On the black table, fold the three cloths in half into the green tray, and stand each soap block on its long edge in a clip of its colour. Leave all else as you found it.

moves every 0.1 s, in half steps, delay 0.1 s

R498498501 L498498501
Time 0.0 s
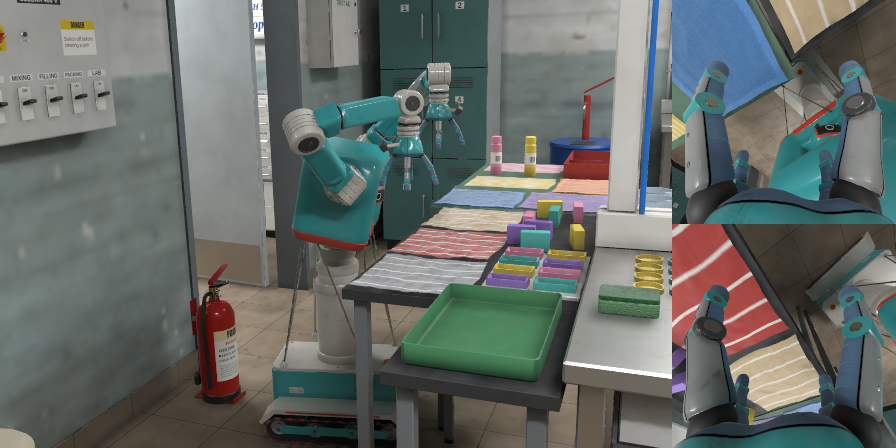C514 R547593737500600500516500599126t500427623i572500623m500572623r428500623e478556723 L579579823500600499485500401126t500573623i573500623m500427623r427500623e576541893

B500500496
B500500487
B500500473
R496496500 L495496498 B500499459
B500498448
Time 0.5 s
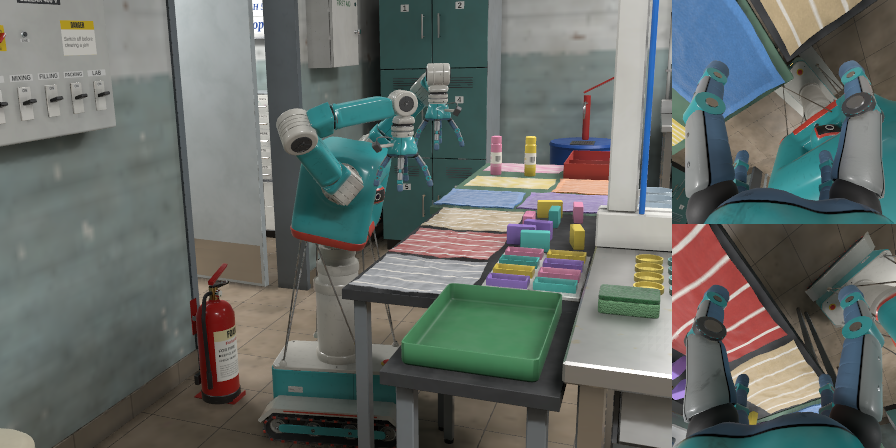C514 R541593735500600500521500598126t500427623i572500623m500572623r428500623e473556724 L577579819500600499480499402126t500573623i573500623m500427623r427500623e577541891

R499498498 B500497439
B500495431
R497498499 B501493427
L499498498 B501491426
B500489427
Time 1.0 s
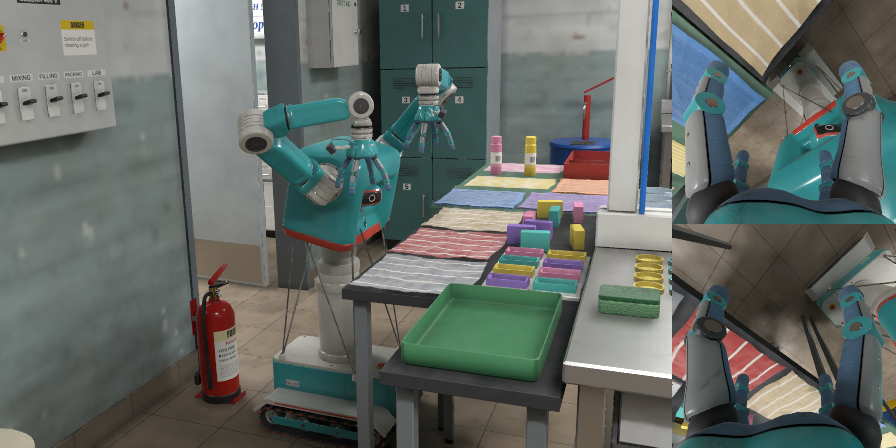C514 R512593729500600500544500590126t500427623i572500623m500572623r428500623e445556735 L567579802500600499457500410126t500573623i573500623m500427623r427500623e585541873

B500486432
B500484435
B500482443
B500480451
B501478460
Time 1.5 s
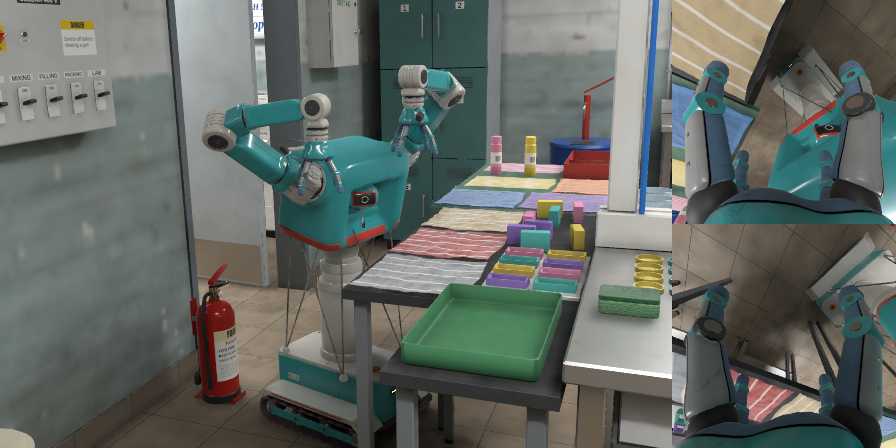C514 R484593731500600500564500577126t500427623i572500623m500572623r428500623e419556753 L555579788500600499437500422126t500573623i573500623m500427623r427500623e588541852

B502477471
R502498499 B503476484
L501498502
hold
hold
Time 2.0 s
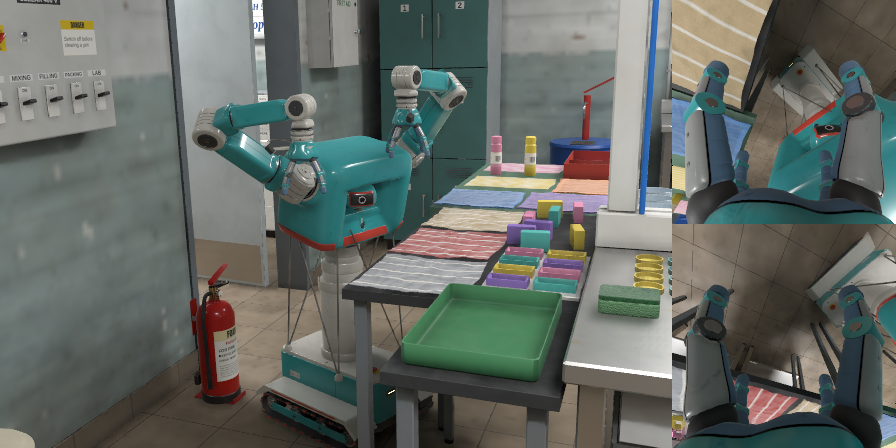C514 R476593733500600500569500572126t500427623i572500623m500572623r428500623e411556761 L551579785500600500432500427126t500573623i573500623m500427623r427500623e588541845

hold
B500500500
Li502500499r498500499
Li509500496r491500496
R504498498 L503498501i514500493r486500493
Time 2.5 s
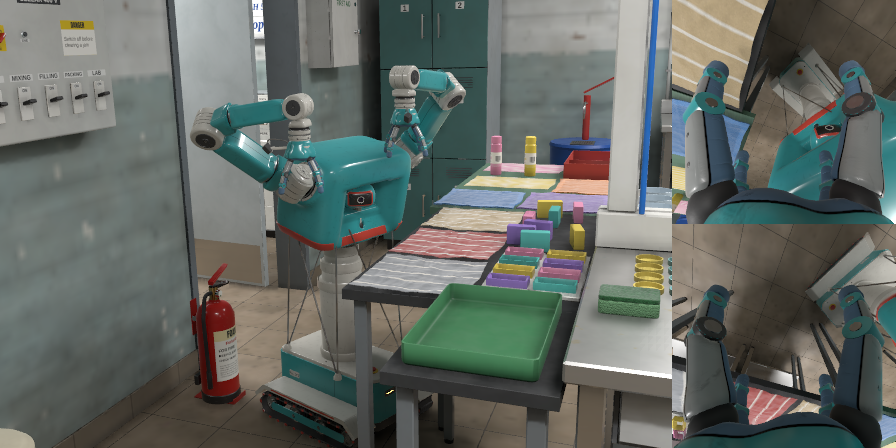C514 R474593734500600500570500572126t500427623i572500623m500572623r428500623e410556762 L549578786500600499431500428126t500573623i573500623m500427623r426500623e588541845

Li516500491r484500491
R501496502 Li515500489r485500489
R497496503 Li511500491r489500491
R496498502 Li507500494
L499498498r494500495
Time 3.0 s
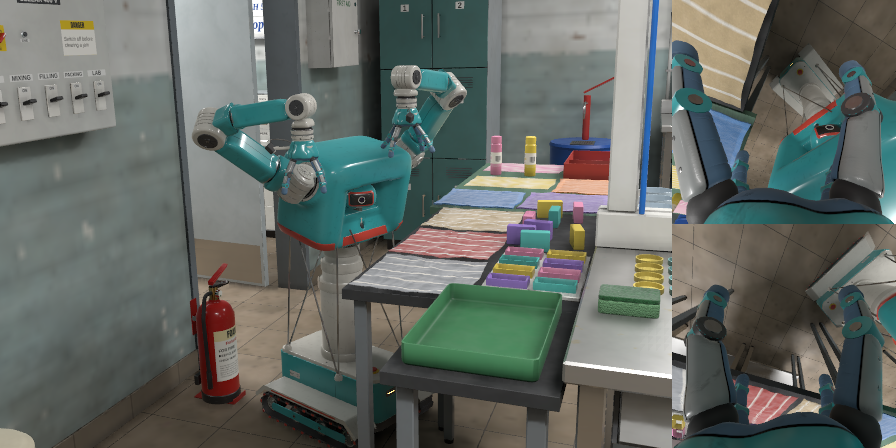C514 R476593733500600500569500572126t500427623i572500623m500572623r428500623e411556760 L551579785500600499431499427126t500573623i593500611m500427623r408500612e589541845

R496498502
Ri503500499r497500499 Lr497500497
Ri510500495r490500495 Lr498500498
Ri517500491r483500491
Ri514500492r486500492 Lr498500498
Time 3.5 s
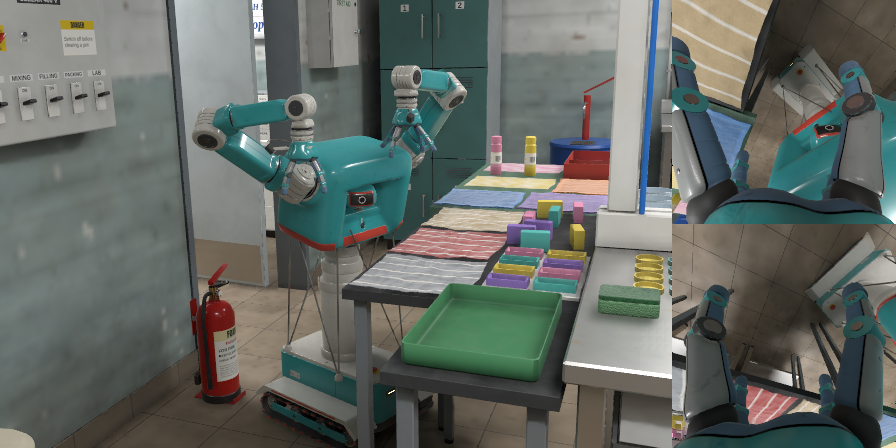C514 R476593733500600500569500572126t500427623i578500621m500572623r422500621e411556761 L551579785500600500432500427126t500573623i596500608m500427623r406500610e589541845

Ri511500493r489500493 Lr497500497
Ri508500494r492500494
Ri507500494r493500494
Lr498500498
Ri503500497r497500497
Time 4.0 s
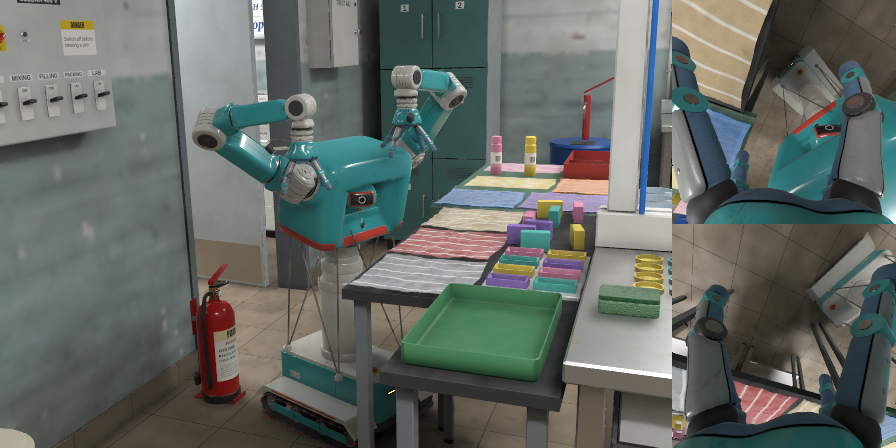C514 R476593733500600500569500572126t500427623i593500611m500572623r407500611e411556761 L551579785500600500432500427126t500573623i596500608m500427623r406500610e589541845

Ri502500498r498500498 L503498503500496500500
Ri502500498r498500498 L511498504500490500500t500498500m500502500
L520498506500482500500t500496501m500506502r498500498
Ri502500498r498500498 L531498511500474500500t500499500m500501500
Ri504500496r498500498 L538500512500470500500t500497501m500505502
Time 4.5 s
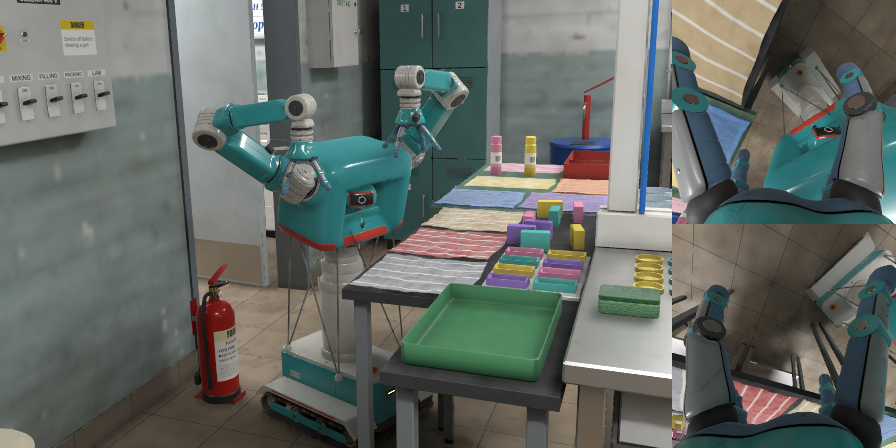C514 R476593733500600500569500572126t500427623i592500612m500572623r408500612e411556761 L554579786500600500439499421126t500570624i596500608m500430624r406500611e590540846

Rr498500498 L541500513500468500500t500500499m500499499
L541498513500466500500t500496501m500506502
L541498513500466500500t500501500m500498499r497500497
L541498513499466498500t500497501m500502501
Rr496500497 L541500513501466497500t500487502i497500503m500517503r499500499
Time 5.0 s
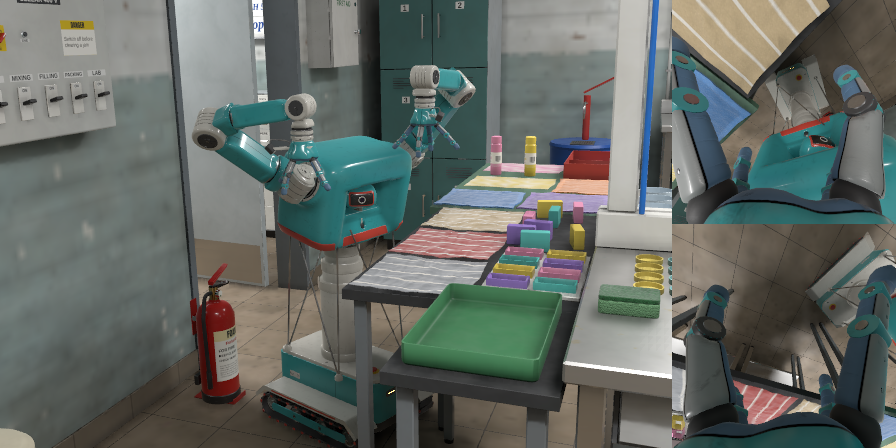C514 R476593733500600500569500572126t500427623i592500612m500572623r410500614e411556761 L565579789499600499466499406123t500568624i596500608m500433625r407500611e597540852

L538498512502466499500t500497499i501500500m500502499r497500497
L538500512500468500500t500499499
Rr497500497 L540500511500468500500t500504498i501500499m500493497
Rr497500497 L538500512500466500500t500493501i499500500m500509501r497500498e510494524
Rr497500497 L536502513500466500500t500499499i501500499m500502499r496500497
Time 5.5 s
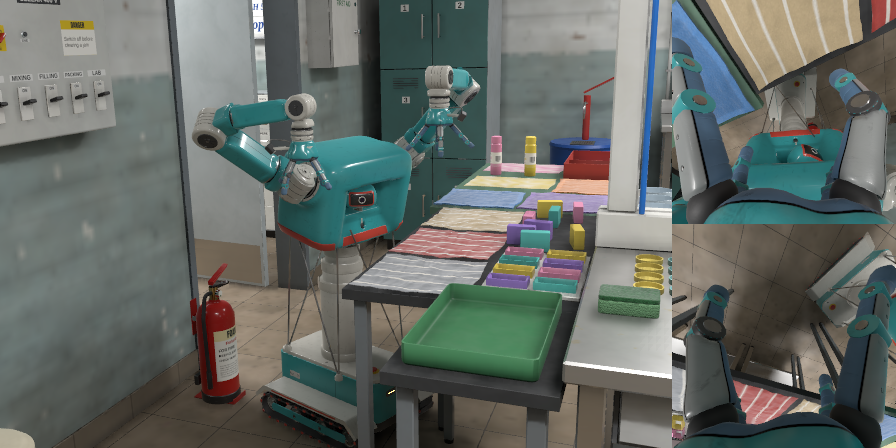C514 R476593733500600500569500572126t500427623i592500612m500572623r407500611e411556761 L576580792500600500497500400115t500564624i595500609m500436624r407500612e601539858

Rr498500498 L536502513500468500500t500490501i500500499m500513502r498500498
L537504510500468500500t500502499i502500498m500495498r499500499
L534506509499466498500t500498500m500503500r499500499
Rr496500496 L533506510499466498500t500489500i501500499m500517499r499500499
L533506510500466500500t500498499i504500497m500501499r497500497
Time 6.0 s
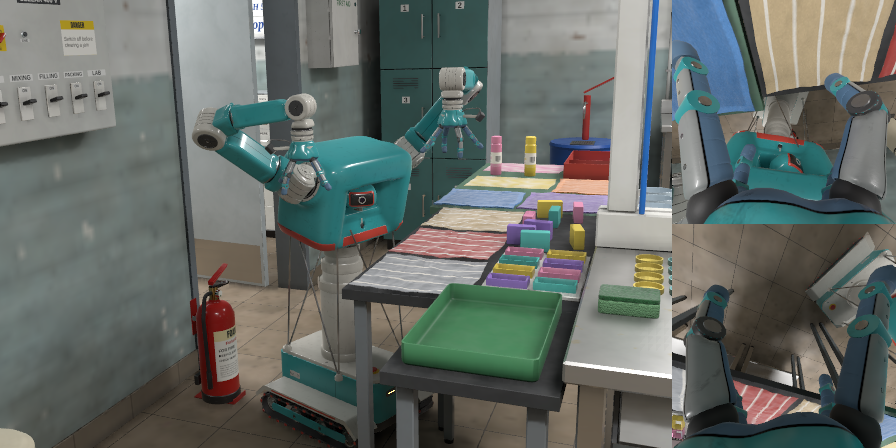C514 R476593732500600500569500572126t500427623i592500612m500572623r408500612e411556761 L586582795500600500529500404103t500558624i593500612m500442624r407500611e605539863

L530508509502466499500t500498499m500501499
L530510509502466499500t500504499
L527508508500468500500t500501500m500503499
L527510508500468500500t500502500m500499499
L527512506500468500500t500494500m500504500
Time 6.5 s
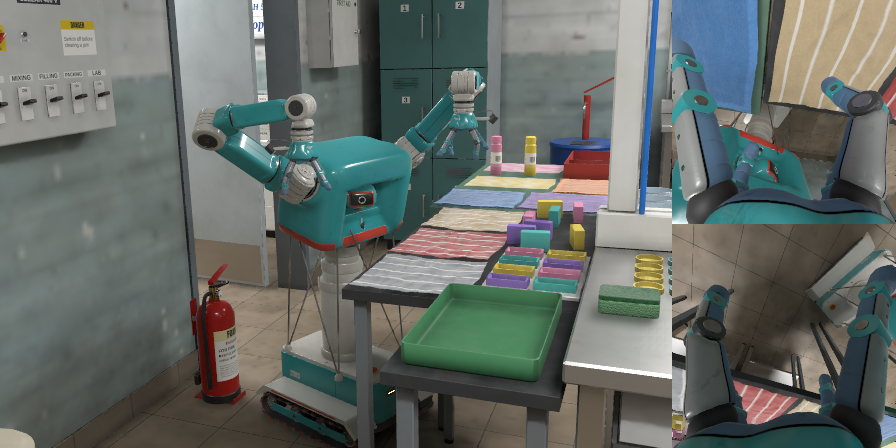C514 R476593733500600500569500572126t500427623i592500612m500572623r408500612e411556761 L594585797500600500557500418093t500555623i595500610m500448623r407500611e607539867

L527514506499466498500t500485499i499500500m500515499r499500499e503498512
L526514508499466498500t500494500i502500498m500503500r497500497e501496513
L523512507500466500500t500492500i501500499m500513499r498500498
L525514507500468500500t500506500m500497500
L524514505500468500500t500501500i503500497m500499500r496500497
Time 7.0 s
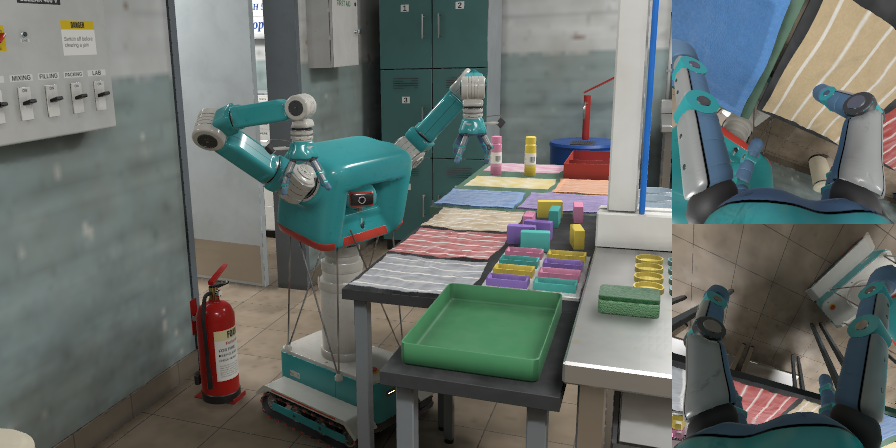C514 R476593733500600500569500572126t500427623i592500612m500572623r408500612e411556761 L602589798500600500580500440073t500545623i593500611m500458623r408500612e609539870

L522512506500472500500t500499500r497500497
L518508505500476500500t500499500m500499500r496500497
L512506503499482498500t500498500m500503500
L507502501499488498500t500498500i502500498m500501500
L503500501m500499500
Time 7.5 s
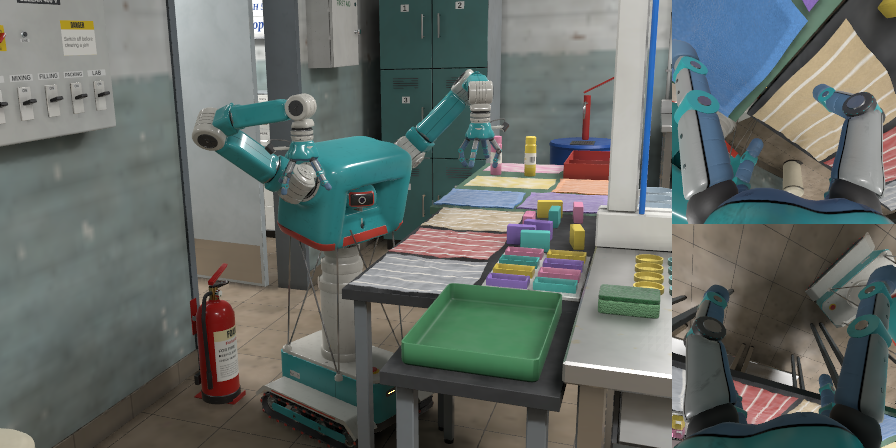C514 R476593733500600500569500572126t500427623i592500612m500572623r408500612e411556761 L607592799500600500591500459076t500546623i593500611m500457623r404500609e610540871

L501498502t500499500i502500498m500499500
Li502500498
Li504500496
hold
hold
